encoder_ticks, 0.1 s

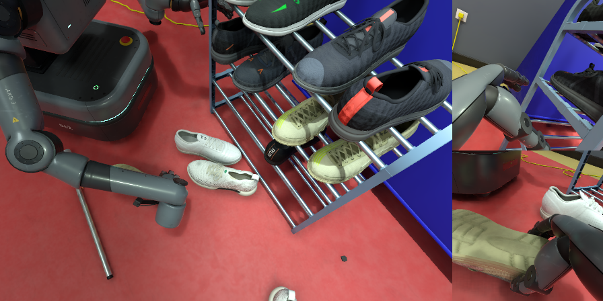R joints 27 50 -41 64 103 -88 -80, 415 -337 47, -45 0 -89, 0 100 0, 63, tips 17 6 124, 27 85 124, 6 86 124, -16 84 121. L joints -17 50 -32 138 -48 -52 146, 479 177 370, 78 -50 -37, -60 -77 -23, 96, tips 17 13 122, 29 -106 123, 6 -107 125, -18 -107 121. Torso joints 11. Camera 677 -582 935, -7 46 -89, 97 25 5
2351,2616,1582,2776,3215,1045,1138,63,17,6,124,27,85,124,6,86,124,-16,84,121,1851,2612,1687,3617,1499,1455,3708,96,17,13,122,29,-106,123,6,-107,125,-18,-107,121,11

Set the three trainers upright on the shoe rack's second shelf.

2351,2619,1585,2779,3224,1036,1147,48,17,14,124,27,82,124,6,84,125,-16,82,121,1850,2612,1687,3617,1499,1455,3708,96,17,13,122,29,-106,124,6,-107,125,-18,-107,121,11
